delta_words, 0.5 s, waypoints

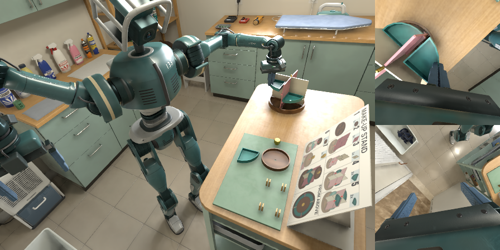R -420 394 308, 0 100 0, 79 0 61, 110. L 346 652 1006, -1 100 0, -100 -1 5, 2. Base. Camera 1667, -10 65 75, 99 14 0

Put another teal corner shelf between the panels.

R down 1 L right 12 down 8 away 6 tipaway 0 close 2
